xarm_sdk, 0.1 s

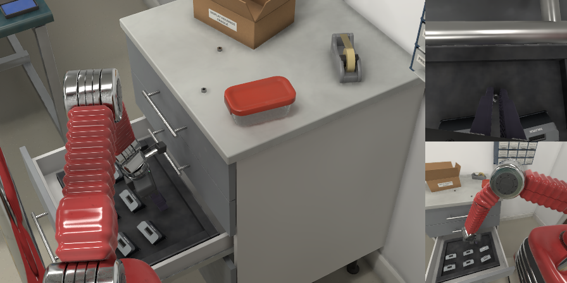R 292 554 40, 31 -2 -95, -5 -100 0, 11. Camera 25 -637 1506, 24 66 -71, 93 -37 -3
arm.set_servo_cartesian([291.9, 554.3, 40.5, 180.0, -17.9, -2.9])
arm.set_gripper_position(76)

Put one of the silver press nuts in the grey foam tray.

arm.set_servo_cartesian([295.5, 554.7, 28.3, 180.7, -17.9, -3.2])
arm.set_gripper_position(242)
